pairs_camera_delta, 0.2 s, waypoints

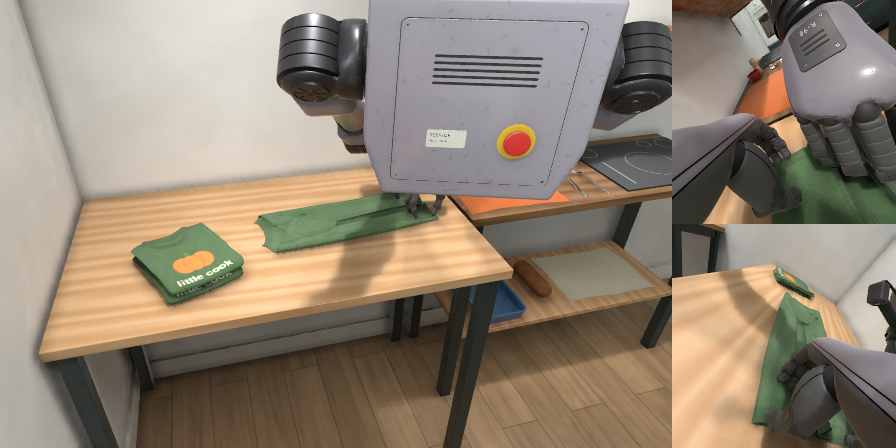R 250 -34 1406, -1 88 47, -99 6 -13, 38, tips 15 21 124, 23 73 126, 5 73 125, -13 73 122, -34 74 110. L 208 -94 1496, 5 87 49, -87 28 -41, 37, tips 15 -21 124, 23 -73 125, 5 -73 125, -13 -73 121, -34 -74 109. Base. Camera 756, 1 -84 -55

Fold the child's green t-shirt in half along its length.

R: position x=+0 y=+3 z=+2 thumb thumb_x=+0 thumb_y=+0 thumb_z=+0 index index_x=+0 index_y=+0 index_z=+0 middle middle_x=+0 middle_y=+0 middle_z=+0 ring ring_x=+0 ring_y=+0 ring_z=+0 little little_x=+0 little_y=+0 little_z=+0 | L: position x=+0 y=+3 z=+2 rotation rx=+0.1 ry=+0.0 rz=+0.0 grip=-1 thumb thumb_x=+0 thumb_y=+0 thumb_z=+0 index index_x=+0 index_y=+0 index_z=+0 middle middle_x=+0 middle_y=+0 middle_z=+0 ring ring_x=+0 ring_y=+0 ring_z=+0 little little_x=+0 little_y=+0 little_z=+0 | base forward=+0 left=+0 turn_left=+0.0
